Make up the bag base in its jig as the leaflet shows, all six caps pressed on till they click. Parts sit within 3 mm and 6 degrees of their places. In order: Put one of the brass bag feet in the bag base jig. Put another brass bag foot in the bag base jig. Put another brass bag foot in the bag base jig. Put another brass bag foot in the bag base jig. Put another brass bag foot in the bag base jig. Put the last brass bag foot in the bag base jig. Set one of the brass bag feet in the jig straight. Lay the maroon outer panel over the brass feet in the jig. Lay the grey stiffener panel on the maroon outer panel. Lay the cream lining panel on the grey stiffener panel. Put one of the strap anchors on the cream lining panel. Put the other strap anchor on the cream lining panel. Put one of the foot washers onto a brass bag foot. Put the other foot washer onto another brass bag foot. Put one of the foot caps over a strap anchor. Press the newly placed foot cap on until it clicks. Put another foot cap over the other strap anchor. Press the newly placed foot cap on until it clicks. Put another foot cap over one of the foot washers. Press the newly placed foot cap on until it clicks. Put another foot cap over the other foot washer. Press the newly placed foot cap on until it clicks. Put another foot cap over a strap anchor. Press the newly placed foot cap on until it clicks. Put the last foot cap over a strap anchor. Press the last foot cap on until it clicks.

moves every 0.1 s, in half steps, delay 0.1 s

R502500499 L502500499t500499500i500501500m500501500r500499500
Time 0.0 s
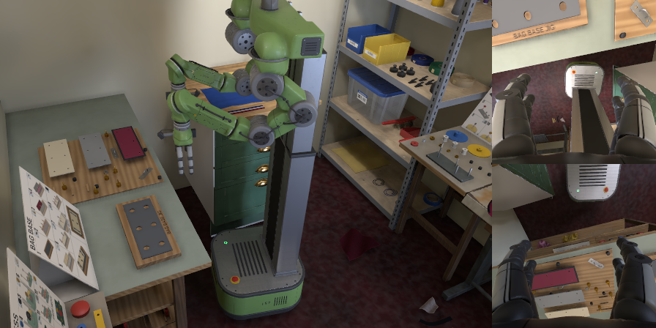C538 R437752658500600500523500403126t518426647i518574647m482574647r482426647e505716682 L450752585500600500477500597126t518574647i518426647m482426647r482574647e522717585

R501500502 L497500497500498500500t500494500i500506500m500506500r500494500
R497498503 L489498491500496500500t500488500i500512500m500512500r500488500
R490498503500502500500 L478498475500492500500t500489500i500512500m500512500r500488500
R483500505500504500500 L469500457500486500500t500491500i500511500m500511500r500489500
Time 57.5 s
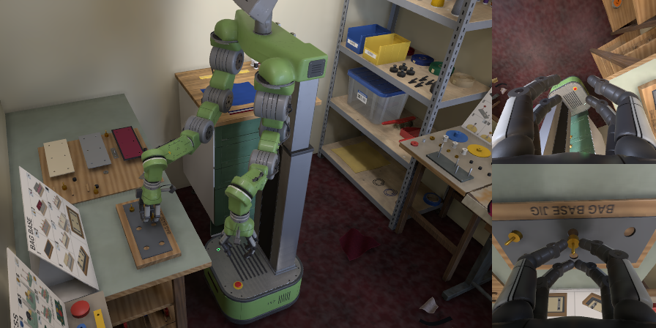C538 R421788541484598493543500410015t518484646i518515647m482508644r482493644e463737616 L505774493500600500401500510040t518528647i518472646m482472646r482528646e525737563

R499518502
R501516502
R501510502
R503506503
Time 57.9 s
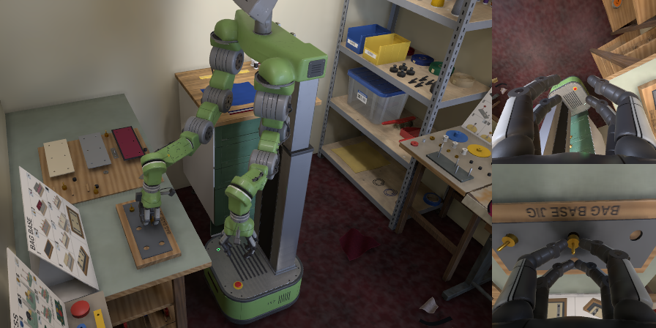C538 R421792541485599493543500410015t518484646i518515647m482508644r482493644e462738616 L505774493500600500401500510040t518528647i518472646m482472646r482528646e525737563

R503506503
hold
R501502502
Rt500503499i500496499
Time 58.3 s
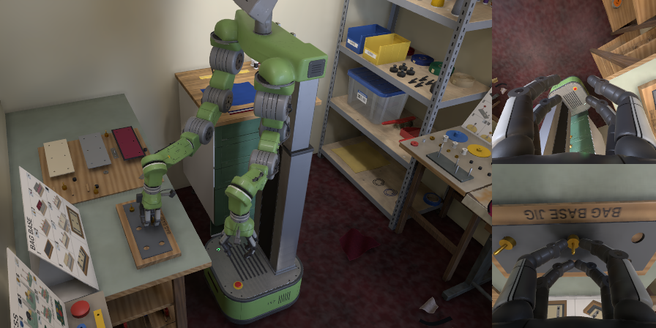C538 R421794542485599492543500410015t518484646i518515647m482508644r482493644e463738616 L505774493500600500401500510040t518528647i518472646m482472646r482528646e525737563

Rt500499500i500499500m500499500r500501500
Ri500501500m500501500r500499500
Rt500498500i500502500m500502500r500498500
Rt500498500i500503500m500503500r500497500
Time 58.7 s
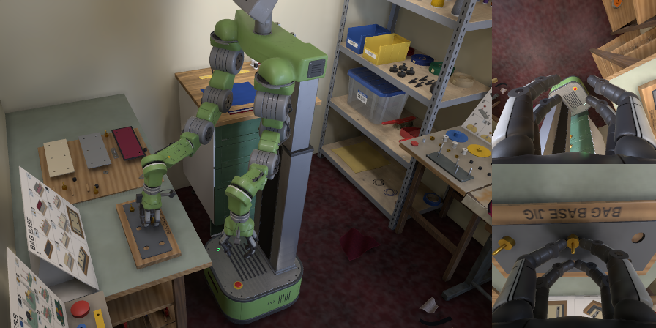C538 R421794541485599492543500410017t518482647i518516647m482508644r482493644e462738616 L505774493500600500401500510040t518528647i518472646m482472646r482528646e525737563

Rt500497500i500503500m500504500r500496500
Rt500496500i500505500m500509502r500490502
Rt500498500m500510502r500490502
Rt500499500r500491502
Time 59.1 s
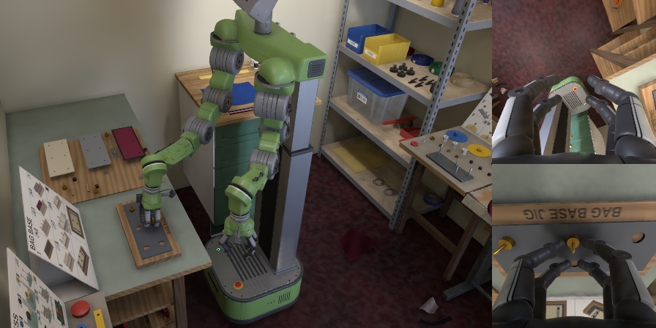C538 R421794541485599492543500410025t518479647i518520647m482514645r482486645e463738616 L505774493500600500401500510040t518528647i518472646m482472646r482528646e525737563

Rm500505501
Rm500503501r500497501
hold
hold
R501488502r500499500
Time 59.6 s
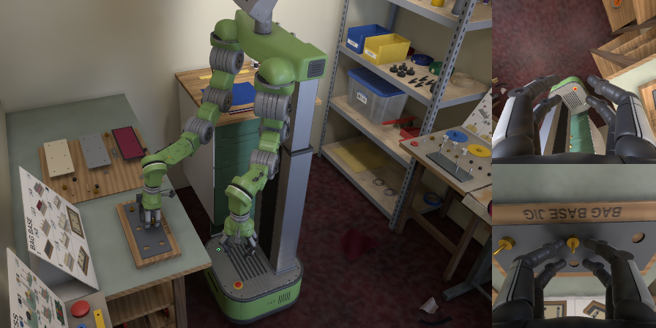C538 R421794541485599492543500410027t518478647i518522647m482521646r482479647e463738616 L505774493500600500401500510040t518528647i518472646m482472646r482528646e525737563

R501476502
R501462502m500501500
R500454506t500503500i500496500m500498500r500503500
R491462519500502500500t500503499i500495498m500497499r500504499
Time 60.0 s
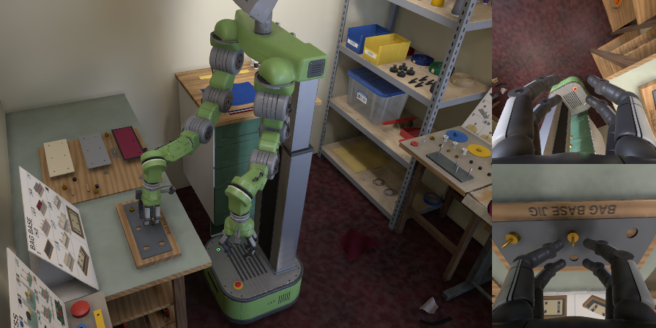C538 R421788541485599492544500410027t518478647i518522647m482521646r482478647e462737616 L505774493500600500401500510040t518528647i518472646m482472646r482528646e525737563

R481476536500504500500t500506498i500491497m500491498r500509498
R469486559500508500500t501500500i500499500m500501500r500500501
R456488579501512502500t500502500i500497500m500497500r500503500
R449494591501514502500t500499501i500503501m500502501r500498501
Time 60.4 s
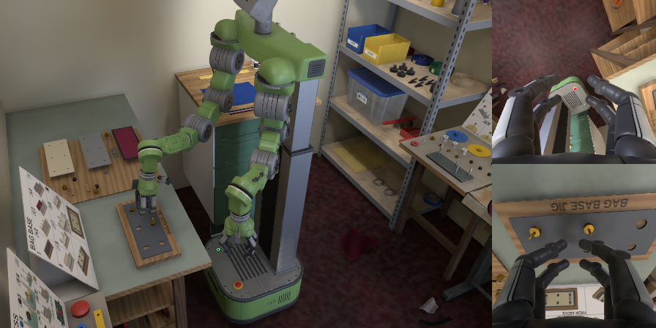C538 R416783550484598492540499408018t519482646i518516646m482517645r482483646e461738620 L505774493500600500401500510040t518528647i518472646m482472646r482528646e525737563

R446496596501514502500t500501500i500498500m500497500r500504499
R444498597502514499500t500499501i500502501m500501501r500498501
R444498597502516499500i500502501
R444498597501518502500r500498500
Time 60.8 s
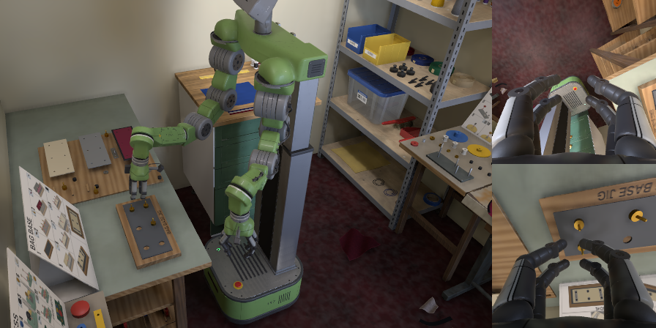C538 R404782570483598494530499405018t519482646i518516646m482517646r482484647e460743632 L505774493500600500401500510040t518528647i518472646m482472646r482528646e525737563

R447500598501518502500r500499500
R447500598502518501500
R447500598502518501500
R447500598501518502500
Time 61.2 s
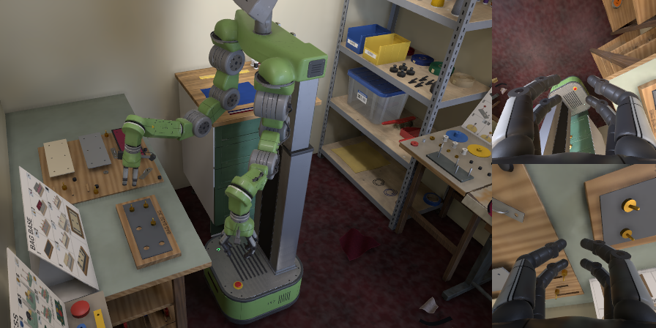C538 R393782590481598496518499402020t519482647i518518647m482518647r482482647e458746642 L505774493500600500401500510040t518528647i518472646m482472646r482528646e525737563

R445500599501518502500
R447500598501518502500
R449498598501520502500
R449500598502520501500
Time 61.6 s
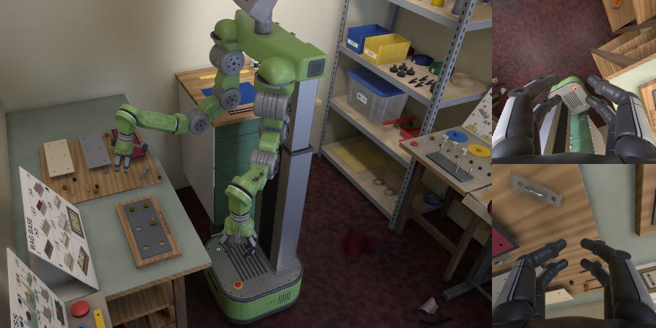C538 R381783611480598498504499400020t519482647i518518647m482518647r482482647e456747650 L505774493500600500401500510040t518528647i518472646m482472646r482528646e525737563

R449500598502518501500
R449500598501518502500
R449498598501518502500
R449498598503518503500
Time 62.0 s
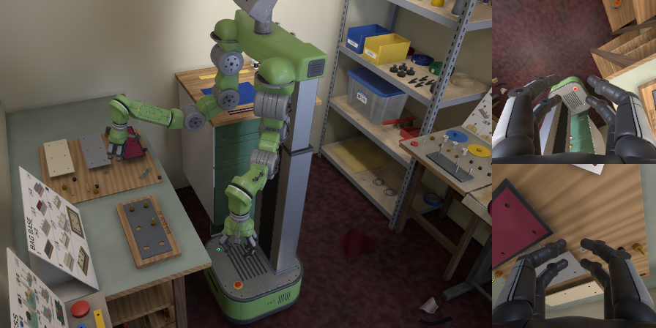C538 R370783632479598501491499400020t519482647i518518647m482518647r482482647e452747656 L505774493500600500401500510040t518528647i518472646m482472646r482528646e525737563

R451500597503518503500
R451498597501518502500
R451498597501518502500
R451498599501518502500
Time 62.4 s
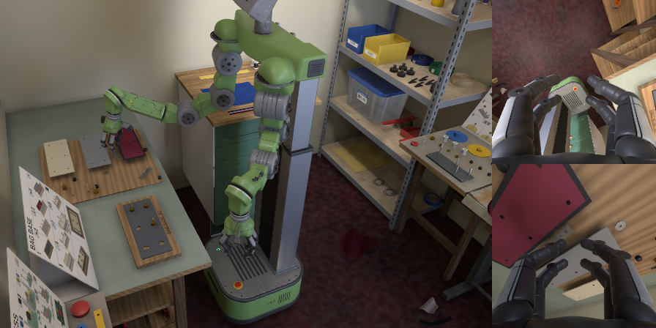C538 R359783652479598504478500402020t519482647i518518647m482518647r482482647e445746662 L505774493500600500401500510040t518528647i518472646m482472646r482528646e525737563

R451498599501516504500
R451498597501514504500
R452500597502514501500
R452502597502514501500
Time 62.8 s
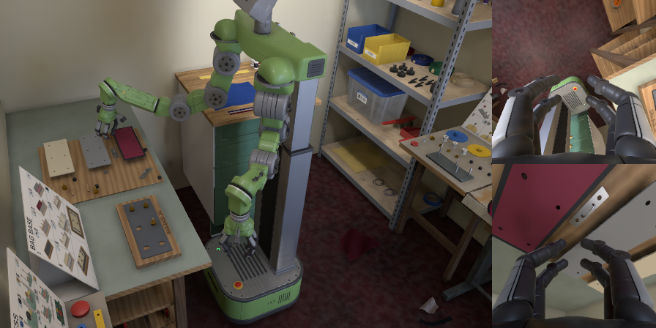C538 R348783673479597507467500406020t519482647i518518647m482518647r482482647e437743669 L505774493500600500401500510040t518528647i518472646m482472646r482528646e525737563

R452504595501514502500
R457506585501512504500
R466506570501510504500
R478508548501506502500
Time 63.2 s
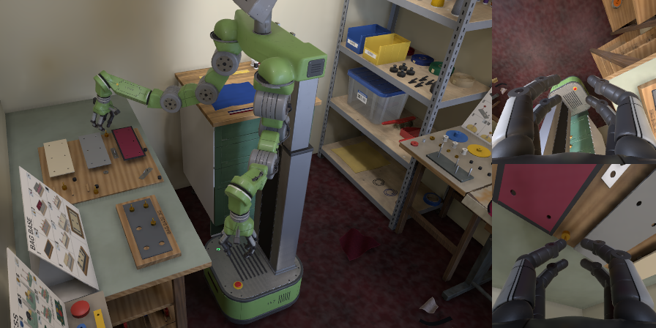C538 R339785692479597510458500409020t519482647i518518647m482518647r482482647e428737677 L505773493500600500401500510040t518528647i518472646m482472646r482528646e525737563

R489506526501504502500
R496504509
hold
hold
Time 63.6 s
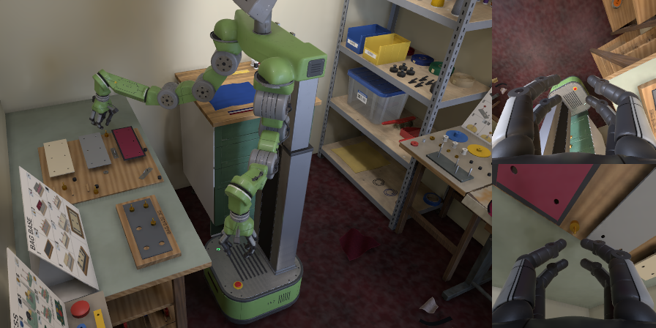C538 R336786698479597510456500410020t519482647i518518647m482518647r482482647e425735680 L505773493500600500401500510040t518528647i518472646m482472646r482528646e525737563

hold
hold
R504498499
R503498497
hold
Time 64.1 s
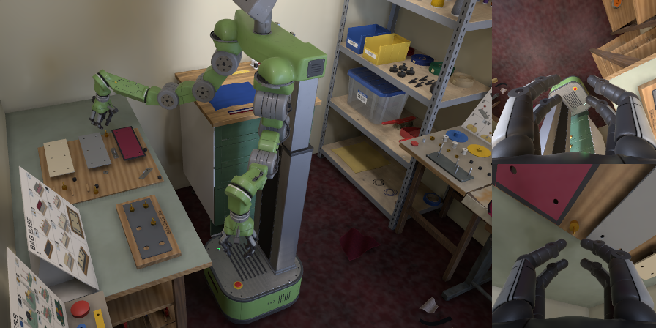C538 R336786697479597511456500410020t519482647i518518647m482518647r482482647e425735680 L505773493500600500401500510040t518528647i518472646m482472646r482528646e525737563

hold
hold
R506510498
R508524498
R508532498
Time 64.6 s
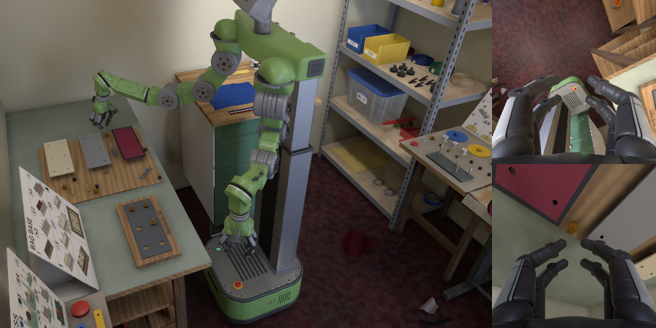C538 R336787697478597511456500410020t519482647i518518647m482518647r482482647e426736679 L505773493500600500401500510040t518528647i518472646m482472646r482528646e525737563

R504528499
R502520499
R502508499
hold
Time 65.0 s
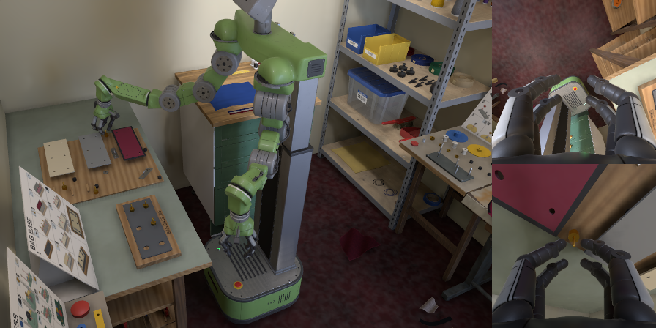C538 R337793697479597511456500410020t519482647i518518647m482518647r482482647e427738679 L505773493500600500401500510040t518528647i518472646m482472646r482528646e525737563

hold
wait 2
Rt500503500i500497500m500497500r500503500
Rt500506500i500495500m500495500r500505500
Ri500494500m500495500r500505500
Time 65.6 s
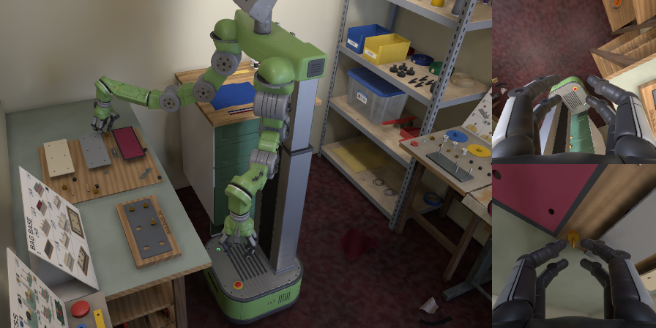C538 R337793697479597511456500410017t519483647i518517647m482517647r482483647e427738679 L505773493500600500401500510040t518528647i518472646m482472646r482528646e525737563

Rt500506500i500494500m500495500r500506500
Rt500506500i500494500m500495500r500506500
Rt500506500i500494500m500495500r500506500
Rt500506500i500494500m500495500r500506500
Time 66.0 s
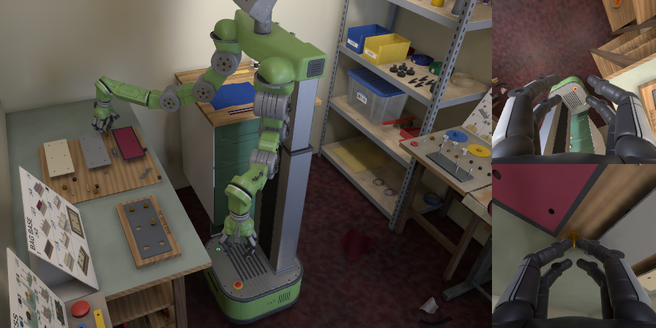C538 R337793697479597511456500410003t519491647i518510647m482511647r482490647e427738679 L505773493500600500401500510040t518528647i518472646m482472646r482528646e525737563

Rt500500499i500499500m500494500r500505500
Rt500504498i500494497m500496498r500504498
R501500502t500505497i500492496m500496497r500504497
Rt500507498m500496497r500505497
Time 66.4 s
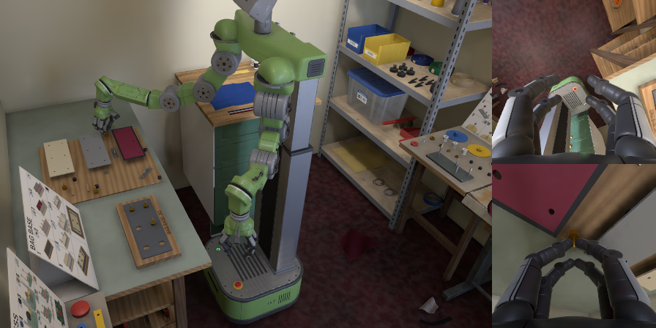C538 R337793697479597511456500410001t519491647i518509647m482507647r482494647e427738679 L505773493500600500401500510040t518528647i518472646m482472646r482528646e525737563

Rt500506498
hold
hold
R504492499
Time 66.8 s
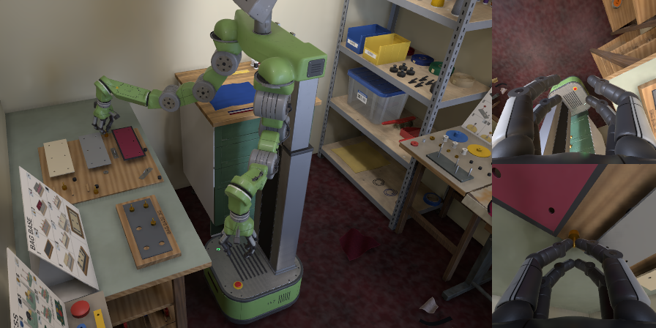C538 R337793697479597511456500410001t519492647i518509647m482507646r482494646e427738679 L505773493500600500401500510040t518528647i518472646m482472646r482528646e525737563

R503484497
R505472495
R507460488
R515454471500498500500
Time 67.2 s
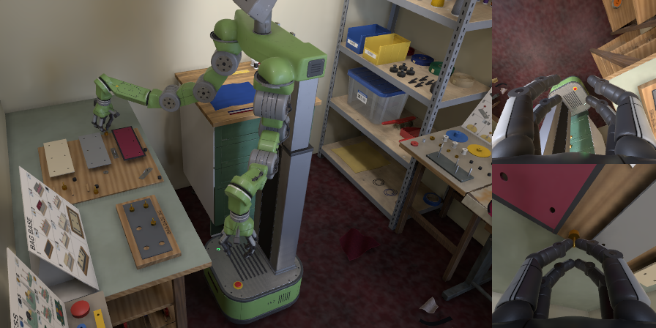C538 R337789696478597511456500410001t519492647i518509647m482507646r482494646e427737679 L505773493500600500401500510040t518528647i518472646m482472646r482528646e525737563

R522454454500494500500
R531458433500492500500
R537462419502490499500
R541472409501490498500
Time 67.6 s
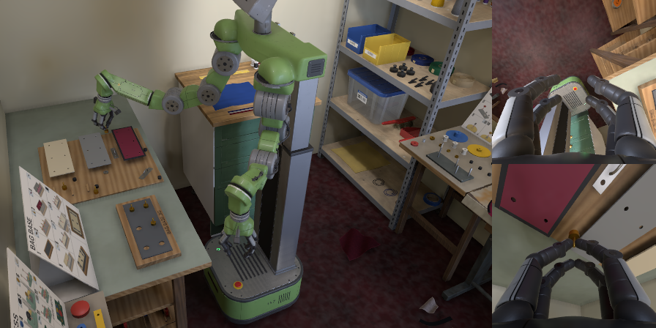C538 R342780685477597510460500408001t519492647i518509647m482507646r482494646e430738675 L505773493500600500401500510040t518528647i518472646m482472646r482528646e525737563

R542480405499488498500
R543490403499488498500
R545496402499486498500
R545500402499486498500
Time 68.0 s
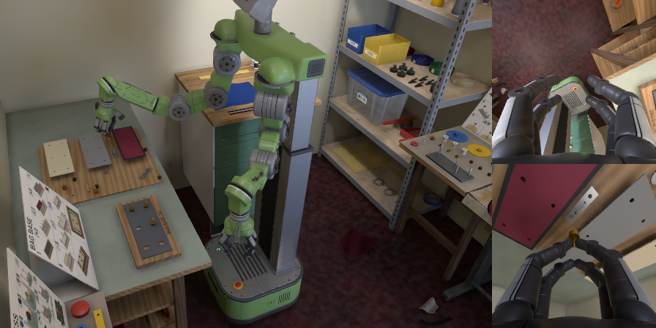C538 R351777665477597508468501405001t519492647i518509647m482507646r482494646e437741667 L505774493500600500401500510040t518528647i518472646m482472646r482528646e525737563

R544500405500486500500
R544500405500486500500
R544498405498486499500
R544498405498486499500
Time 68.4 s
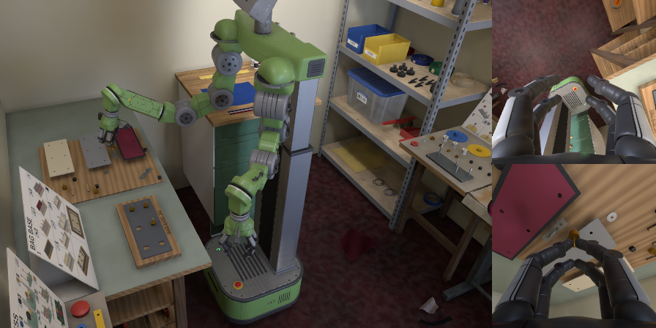C538 R359777644476597506478501403001t519492647i518509647m482507646r482494646e443744660 L505774493500600500401500510040t518528647i518472646m482472646r482528646e525737563

R544500405498486499500
R544500405500486500500
R544500406500486500500
R544500406499484498500
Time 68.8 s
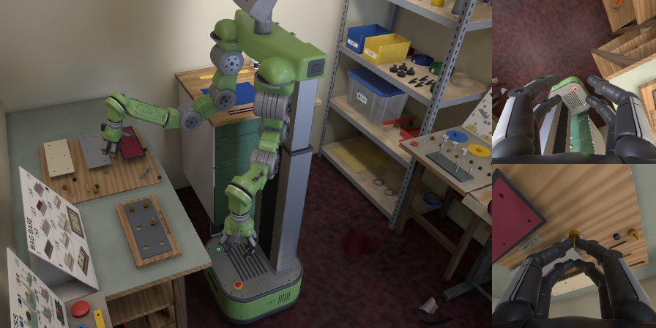C538 R368777623475597504488501401001t519492647i518509647m482507646r482494646e448745653 L505774493500600500401500510040t518528647i518472646m482472646r482528646e525737563

R544498406498484499500
R544498406498486501500
R544498406498486501500
R544500406499486498500
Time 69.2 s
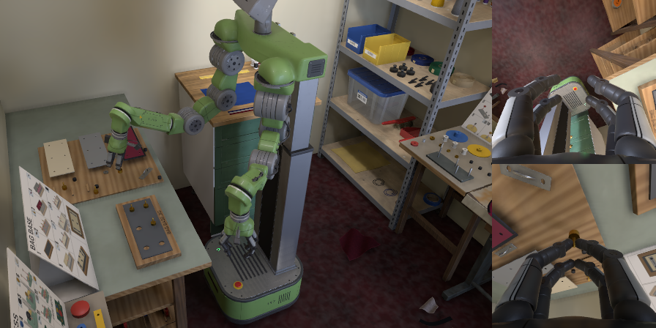C538 R377777603475597501498501400001t519492647i518509647m482507646r482494646e451745645 L505774493500600500401500510040t518528647i518472646m482472646r482528646e525737563

R544500406499486498500
R544498406498486501500
R545498408498486501500
R547498408498486501500
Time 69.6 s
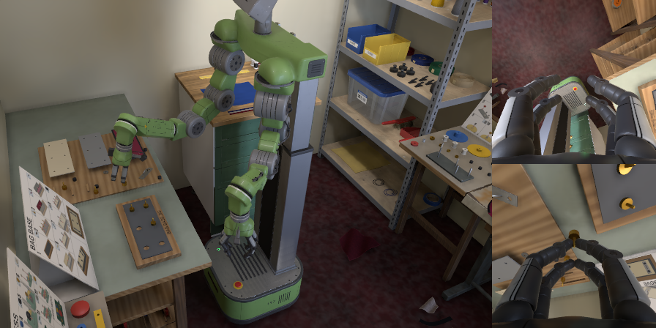C538 R386777582476597499508501400001t519492647i518509647m482507646r482494646e452743636 L505774493500600500401500510040t518528647i518472646m482472646r482528646e525737563

R547498408498488501500
R545498408498488501500
R545500408498488499500
R545504408498488499500
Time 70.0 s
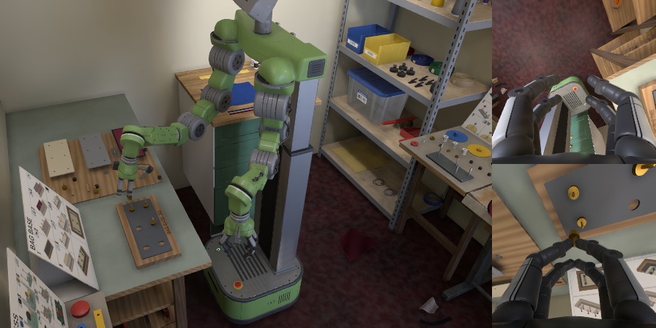C538 R396777562476597497517501402001t519492647i518509647m482507646r482494646e454739625 L505774493500600500401500510040t518528647i518472646m482472646r482528646e525737563

R544508413498490501500
R538510423498490501500
R533512434498492501500
R527514449498494501500
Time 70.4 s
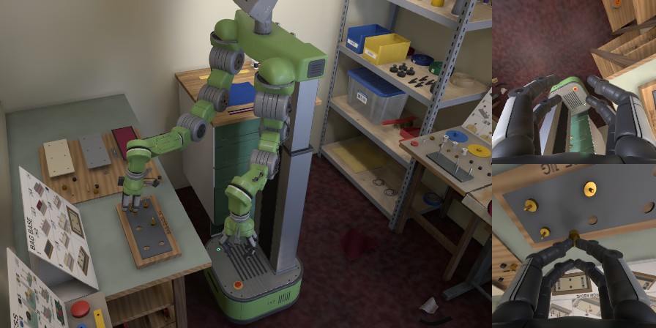C538 R404780543477597496524501403001t519492647i518509647m482507646r482494646e456734614 L505774493500600500401500510040t518528647i518472646m482472646r482528646e525737563

R519516464496496501500
R511514480
R506512492498498499500
hold
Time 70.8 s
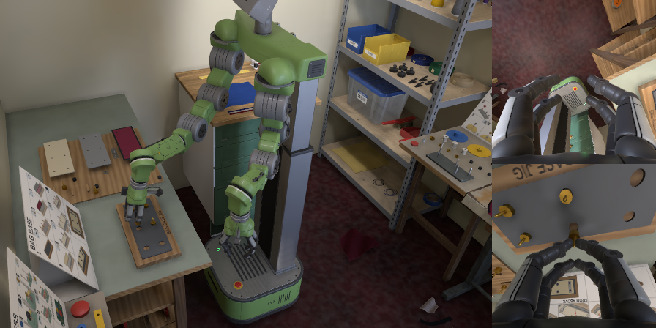C538 R408783536476597494527501404001t519492647i518509647m482507646r482494646e457730609 L505774493500600500401500510040t518528647i518472646m482472646r482528646e525737563

hold
hold
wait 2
R499498504
R500498506
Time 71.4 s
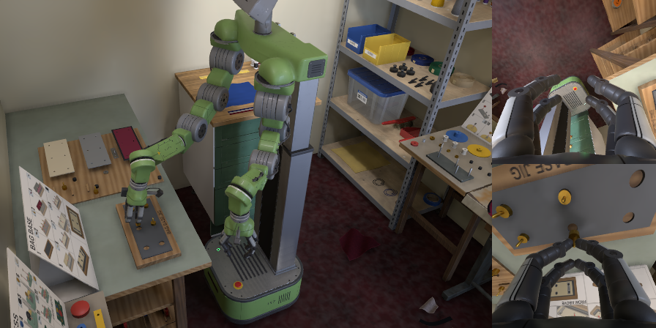C538 R408784536477597494527500404001t519492647i518509647m482507646r482494646e457730609 L505774493500600500401500510040t518528647i518472646m482472646r482528646e525737563

hold
hold
hold
R501506504
R502514506
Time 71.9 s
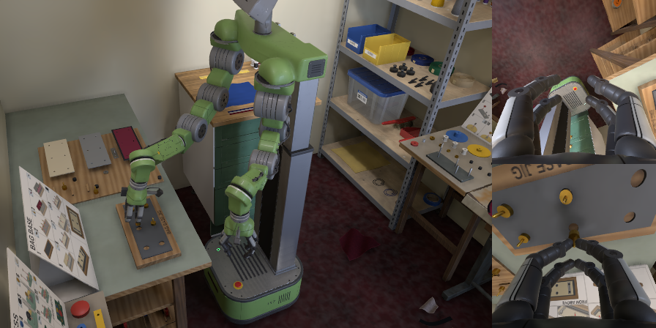C538 R408784536477597494527500404001t519492647i518509647m482507646r482494646e457731609 L505774493500600500401500510040t518528647i518472646m482472646r482528646e525737563

R502518506
R501516504
R501514504
R503510503
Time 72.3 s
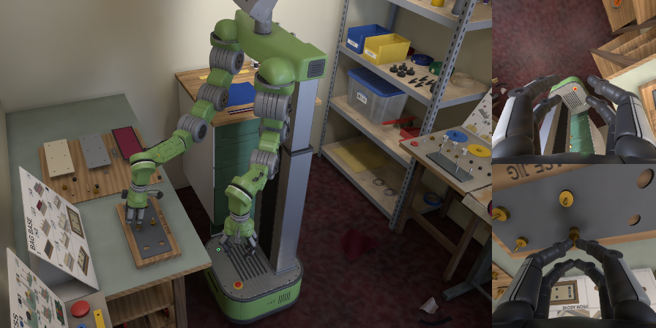C538 R408787537477597494527500404001t519492647i518509647m482507646r482494646e457732610 L505774493500600500401500510040t518528647i518472646m482472646r482528646e525737563

R503506503
R501506502
R501504502
R501502502t500504498i500494498m500497499r500503499
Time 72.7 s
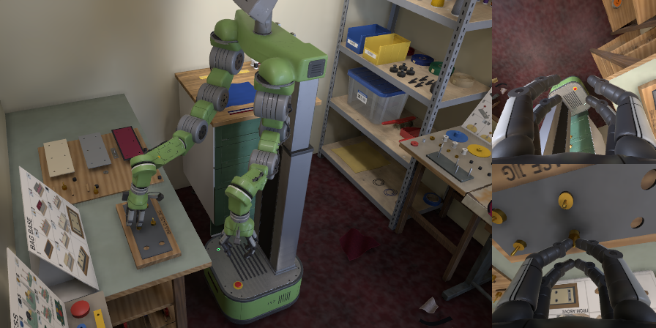C538 R408789537477597494527500404001t519492647i518509647m482507646r482494646e457732610 L505774493500600500401500510040t518528647i518472646m482472646r482528646e525737563

Rt500501500i500498500m500499500r500501500
Rt500499500i500501500m500501500r500499500
R501498504t500499500i500501500m500501500r500499500
Rt500498500i500502500m500502500r500498500
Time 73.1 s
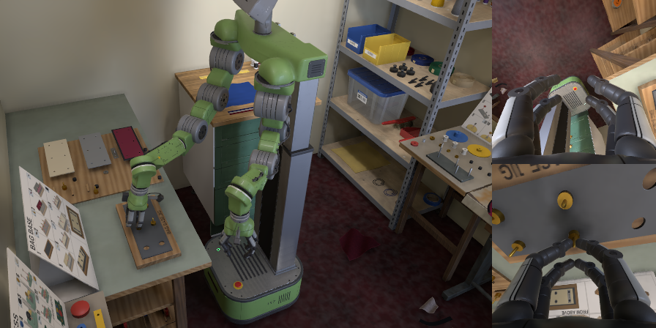C538 R408790536477597494527500404003t519491648i518510648m482508646r482493647e457732610 L505774493500600500401500510040t518528647i518472646m482472646r482528646e525737563

Rt500498500i500502500m500503500r500497500
Rt500494500i500505500m500506500r500494500
Rt500494499i500505499m500506500r500493500
Rm500505500r500494500
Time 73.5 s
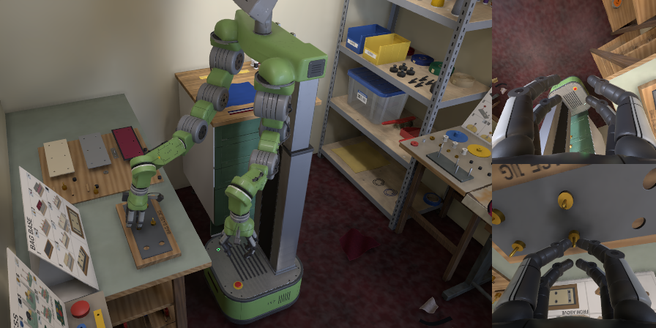C538 R408790537477597494527500404008t519488648i518513648m482511646r482490646e457732610 L505774493500600500401500510040t518528647i518472646m482472646r482528646e525737563

hold
hold
hold
R501488504m500501500r500499500
R501478504
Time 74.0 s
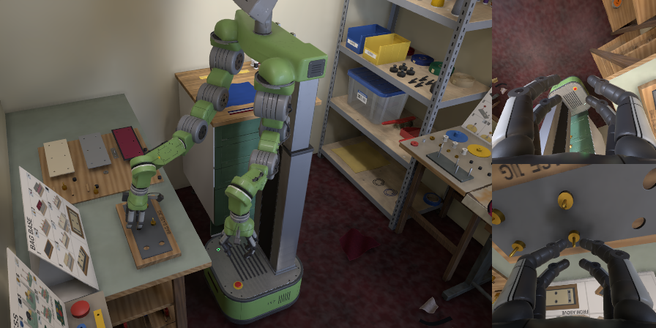C538 R408790537477597494527500404017t519484647i518516647m482516646r482484646e457732610 L505774493500600500401500510040t518528647i518472646m482472646r482528646e525737563

R498472507
R494470516t500497500i500503500m500503500r500497500
R486476537500496500500t500494500i500506500m500506500r500494500
R475482557t500495500
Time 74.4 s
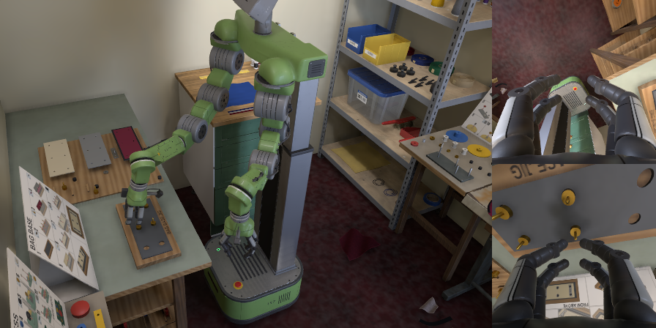C538 R407785538477597493527500404018t519483647i518517647m482517646r482483646e457732611 L505774493500600500401500510040t518528647i518472646m482472646r482528646e525737563

R464490579500494500500
R460492592502494499500
R460496601502492499500
R462496600502492499500
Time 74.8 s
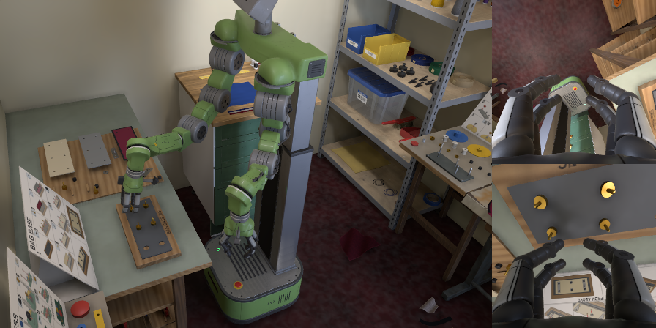C538 R401782552477597492531500405028t519478647i518522647m482522646r482478647e456739621 L505774493500600500401500510040t518528647i518472646m482472646r482528646e525737563

R464498602501492498500
R467500603501492498500
R469500604502492499500
R472500606502492499500
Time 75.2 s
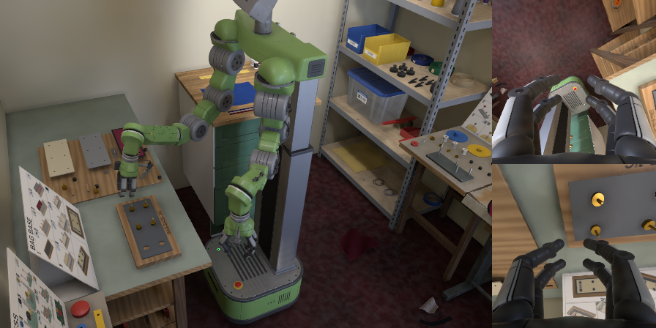C538 R393782573479597490537499407028t519478647i518522647m482522646r482478647e455746634 L505774493500600500401500510040t518528647i518472646m482472646r482528646e525737563

R474500607502490499500
R476500607502490499500
R480500607504490499500
R483500609504490499500
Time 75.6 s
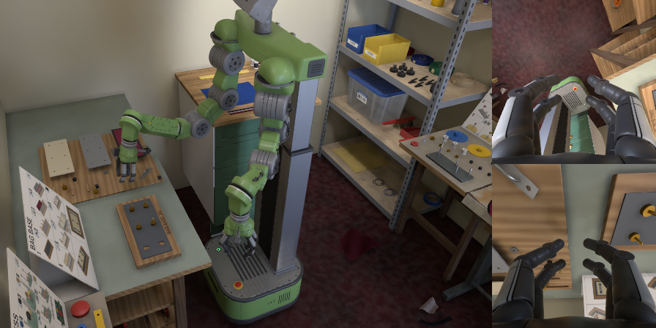C538 R388782595479597489544499410028t519478647i518522647m482522646r482478647e457750646 L505774493500600500401500510040t518528647i518472646m482472646r482528646e525737563

R485500608501490498500
R489500607501490498500
R491500608502488499500
R496502609502488499500
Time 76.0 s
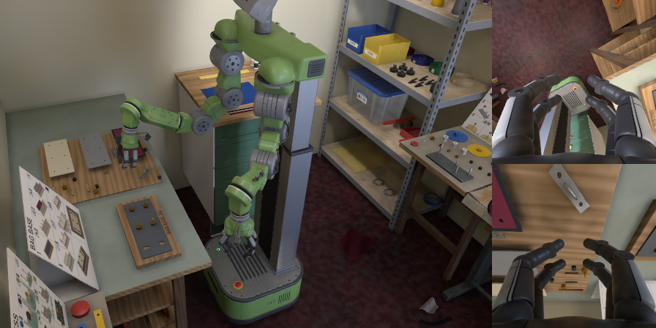C538 R385782617481598488550499414028t519478647i518522647m482522646r482478647e459751656 L505774493500600500401500510040t518528647i518472646m482472646r482528646e525737563

R497500609502488499500
R499500608504488499500
R501500608504488499500
R503500607504488499500
